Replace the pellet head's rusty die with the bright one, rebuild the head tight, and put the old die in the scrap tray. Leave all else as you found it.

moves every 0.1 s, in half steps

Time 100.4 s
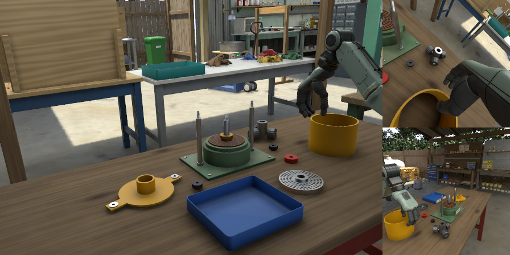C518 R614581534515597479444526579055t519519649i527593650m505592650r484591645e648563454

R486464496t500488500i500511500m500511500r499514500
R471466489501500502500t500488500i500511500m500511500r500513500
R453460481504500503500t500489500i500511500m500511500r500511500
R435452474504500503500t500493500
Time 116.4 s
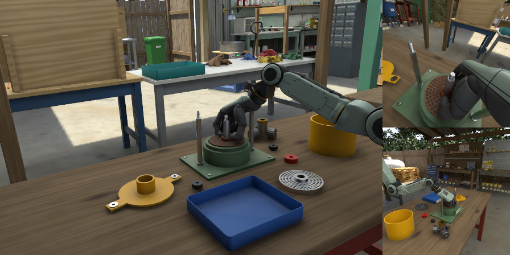C518 R530594502473591469439509579020t522528628i523582630m508552589r487549580e626564440

Rt502522492i504479490
Rm500500496r500500496
Rt502523491i504477489m500500496r500500497
Rr500500497
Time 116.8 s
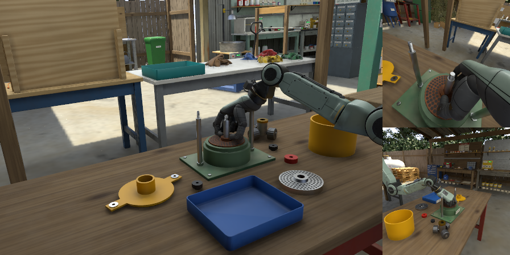C518 R530594502473591469439509579019t523530628i523582630m508552585r487549575e626564440

Rm500500496r500500497
Rm500500496r500501497
hold
Rm501500497r500501497
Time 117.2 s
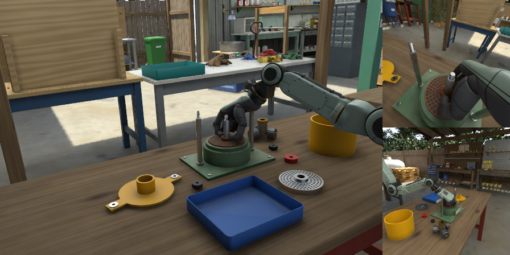C518 R530593501473591469439509579019t522530629i523582630m508552579r487549571e626564440

R502500499496500497500m501501497r500501497
R502496499
R500492500496500497500
R500486500m500501499r500501499
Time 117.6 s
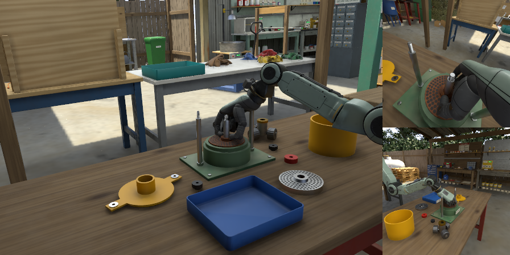C518 R530593501474591467439511578019t522530629i523582631m509553576r487550568e625563441

R500480500497500499500
R500472500
R502466499500498500500
R502460499
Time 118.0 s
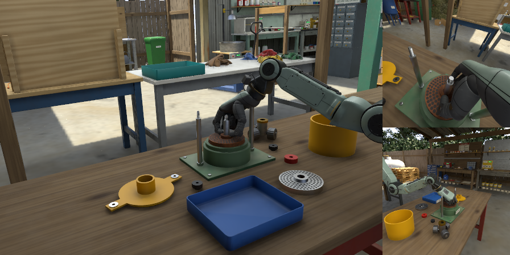C518 R530590501475590466438512578019t522530630i523582631m509554576r487551568e624562442

R502456499500500500500
R500454500
R502454499
R502454499
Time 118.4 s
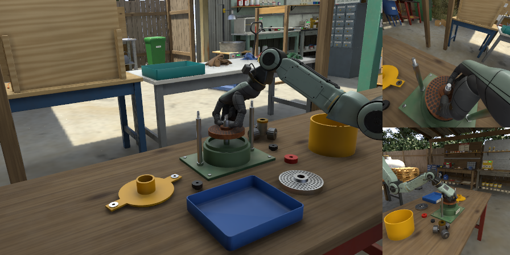C518 R529583502475590466438512578019t522530630i523582631m509554576r487551567e623560443

R502456499
R503448501
R503448501
R503454501
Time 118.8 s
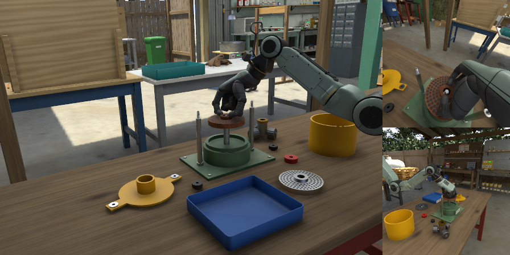C518 R529573502475590466438512578019t522530630i523582631m509554576r487551567e620558446

R503462501
R503464501
R502470499
R502476499
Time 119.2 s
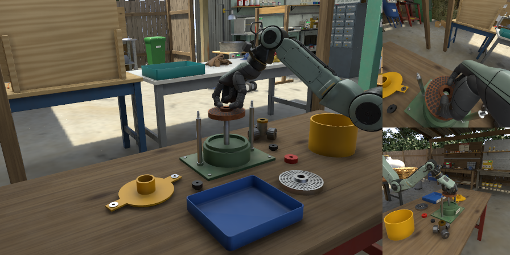C518 R530567502475590466438513578019t522530630i523582631m509554576r487551567e619556447

R502482499
R503486501
hold
hold
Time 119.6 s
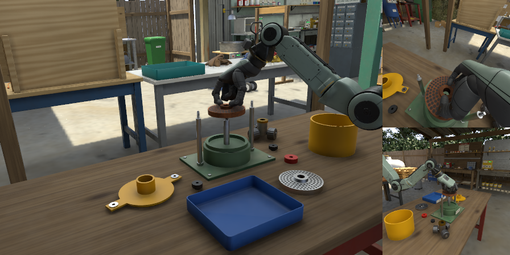C518 R530565502475590465438513578019t522530630i523582631m509554576r487551567e618555448

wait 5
R503490498
hold
hold
hold
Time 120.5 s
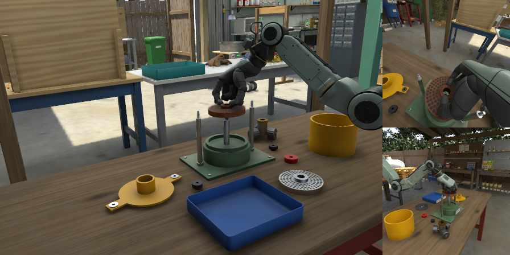C518 R530565501475590465438513578019t522530630i523582631m509554576r487551567e618555448

R502488499
R503482496
R503478485500496500500
R502480471500494500500
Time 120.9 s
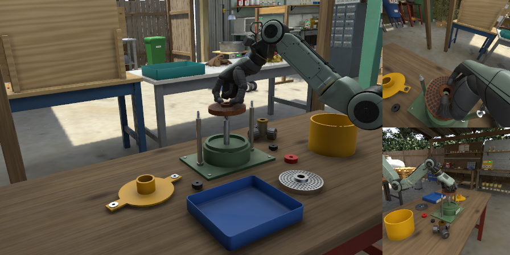C518 R530563499476590465437513576019t522530630i523582631m509554576r487551567e618555448

R503482457500492500500
R504486445500490500500
R502490435500486500500
R501496424500484500500
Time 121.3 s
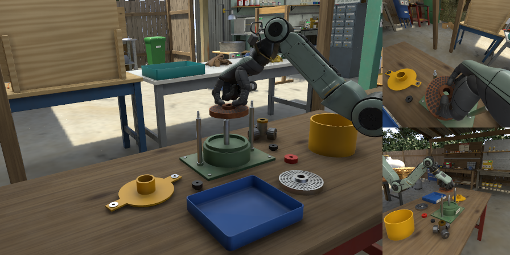C518 R530562486479591463430512571019t522530630i523582631m509554576r487551567e618558443

R502502418501480502500
R502508414501478502500
R502512414500476500500
R503516416500476500500
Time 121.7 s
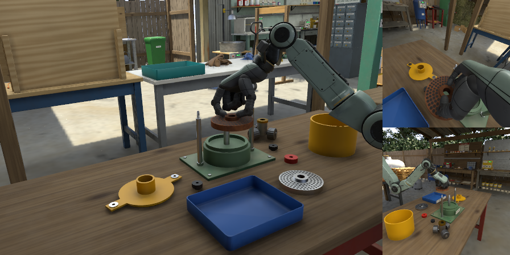C518 R530566467485591461419511558019t522530630i523582631m509554576r487551567e621563435

R503522416500474500500
R501526417500474500500
R501528419500476500500
R502530421498476501500
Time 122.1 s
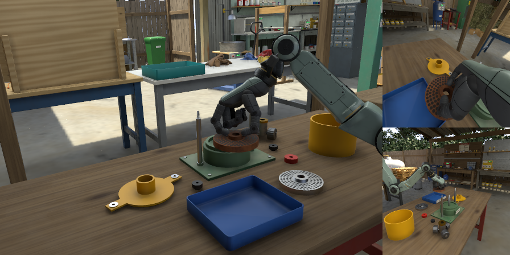C518 R531573448492591459410511541019t522530630i523582631m509554576r487551567e624568426

R503534423498476501500
R501538424499476503500
R502538430501480502500
R503538436500482500500
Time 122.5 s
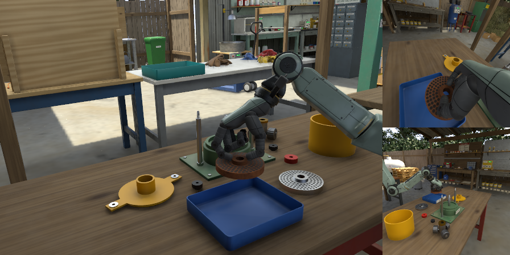C518 R531583431499591459404510525019t522530630i523582631m509554576r487551567e629572419

R501532444498486501500
R502528455498490501500
R504522466500492500500
R501516474500494500500
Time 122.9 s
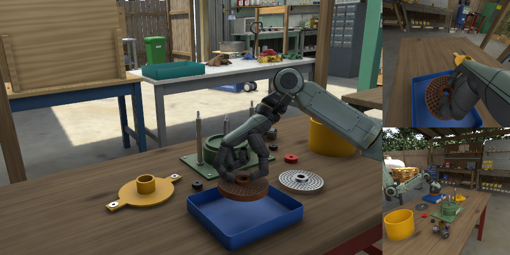C518 R531591421502591458402510517019t522530630i523582631m509554576r487551567e633574415

R500508484501496502500
R501502490
hold
hold
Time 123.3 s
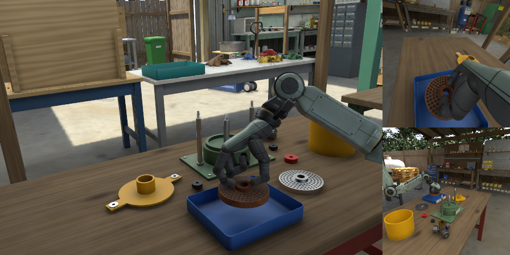C518 R531592419502591459402510516019t522530630i523582631m509554576r487551567e634574413

hold
hold
hold
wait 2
R501496502
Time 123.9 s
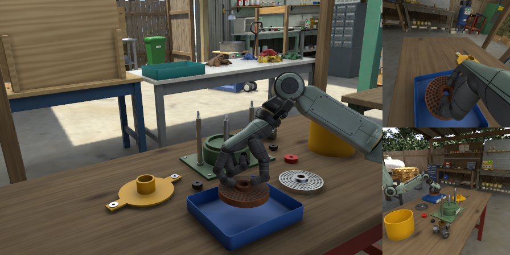C518 R531592419502591458402509516019t522530630i523582631m509554576r487551567e634574413

R501500502
R502508503
R502514503
R502522503
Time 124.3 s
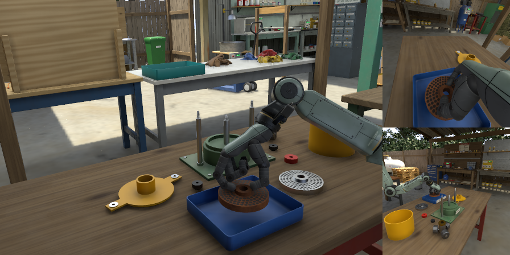C518 R531596420502591458402510516019t522530630i523582631m509554576r487551567e635575413

R501528502
R503528501
R503528501
R501522502
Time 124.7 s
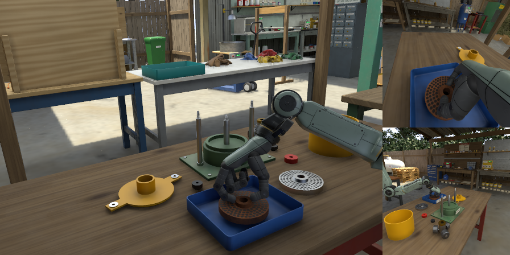C518 R531604420502591458402510516019t522530630i523582631m509554576r487551567e637575412

R501516502
R503508501
R501502502
R500500500
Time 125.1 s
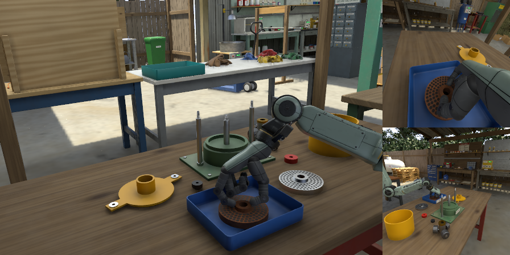C518 R531607420502591458402509516019t523530630i523582631m509554576r487551567e638576412

R502500499
hold
hold
R502506499t501518493i503482492
Rt500506498i501494498
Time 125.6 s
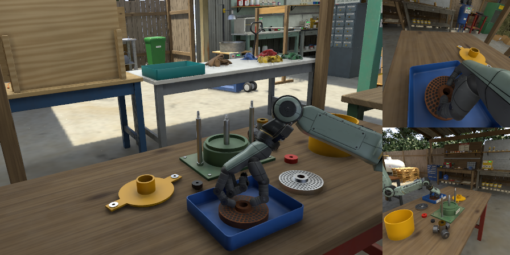C518 R531607420501591459402509516019t523530630i523582631m509554576r487551567e638576412

Rt499500500i500500501
R502506499499500498500t500499500i500501500
Rt500499500
Rt500498500i500502500
Rt500496501i500503500
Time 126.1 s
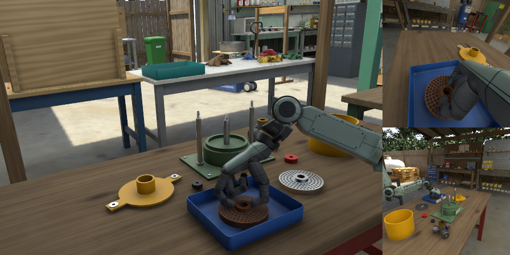C518 R531607420502591458402510516021t523529630i523583631m509554576r487551567e638576412

R500500500t499492501i499508499m500499504r500499503
R500492500t499495499i499508499m500499507r500498507
R500480500t499498498i499507499m499500507r500497508
R500464500i500501500m499500507r500498508
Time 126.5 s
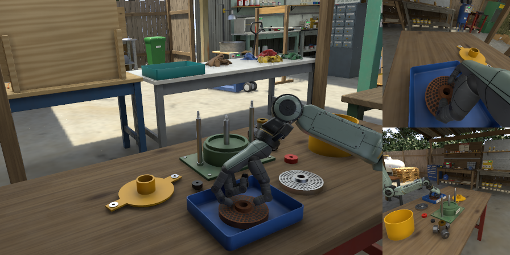C518 R531605420502591458402510516031t522523629i522591630m508553582r487549574e638575412

R500454500i500498500m499500507r500499505
R501458502i500497500m500499506r500500504
R507466505500502500500
R520474516500506500500
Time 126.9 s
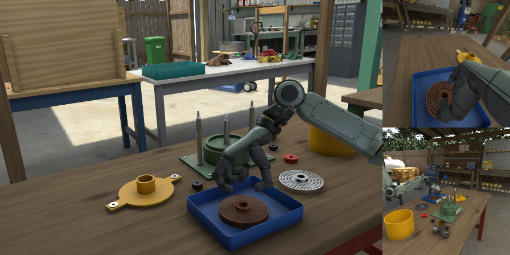C518 R532596420502591458402509517029t522523629i522589630m508552589r487548579e636575413

R536476528500512500500
R557480541499518498500
R570482550499522498500
R577488555500526500500
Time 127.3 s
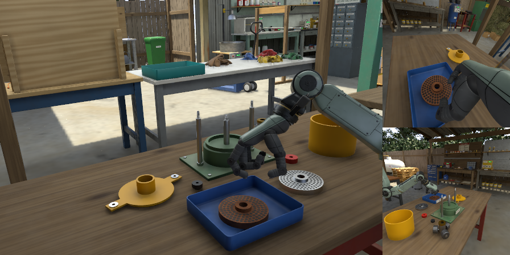C518 R544592429496591458405510530029t522523629i522589630m508552589r487548580e644577412

R581496558500528500500
R583502559499530498500
R583508559499530498500
R581514558502528499500
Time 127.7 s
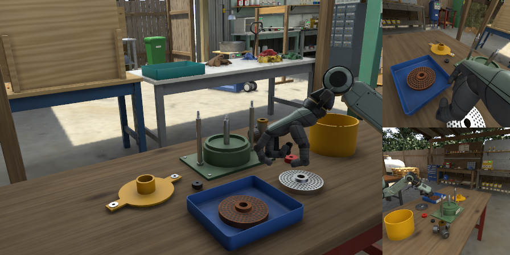C518 R562591442486591460414509551029t522523629i522589630m508552589r487548580e657579407

R574516555502526499500
R563518547501520497500
R550518536501514497500
R533514525500510500500
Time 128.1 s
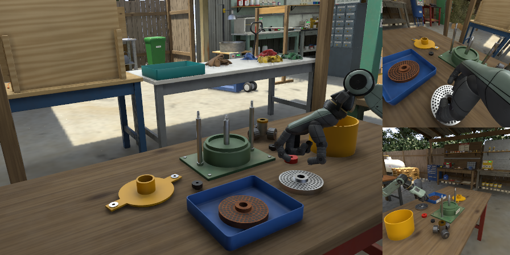C518 R576595453480591463424509564029t522523629i522589630m508552589r487548580e665580401

R519510514
R508506507501502497500
hold
hold
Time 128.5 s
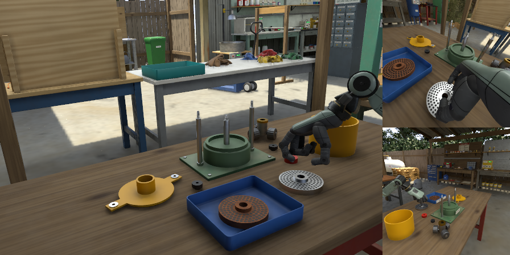C518 R578596455480591463425510566029t522523629i522589630m508552589r487548580e666580400

hold
hold
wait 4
R499500503
hold
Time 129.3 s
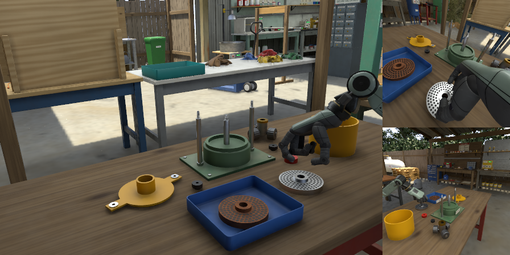C518 R578596455480591463425510566029t522523629i522589630m508552589r487548580e666580400

R500502500
hold
hold
R500504500
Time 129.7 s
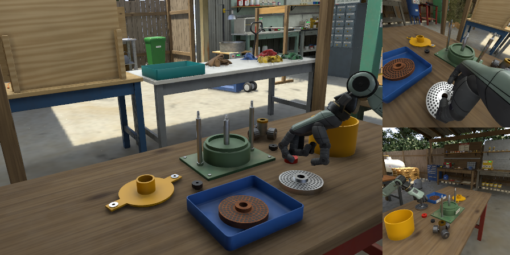C518 R578597455480591463425510566029t522523629i522589630m508552589r487548580e666580400

R499514498
R501526497
R503536496
R501542497501500502500
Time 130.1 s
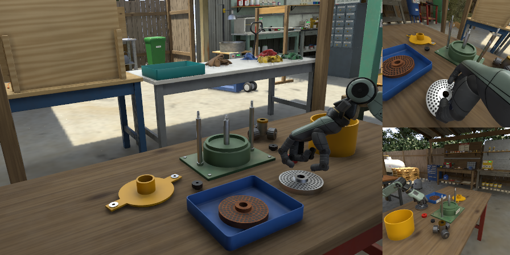C518 R578602454480591463425510566029t522523629i522589630m508552589r487548580e668580398

R499540498
R500528500
R500518500
R500508500
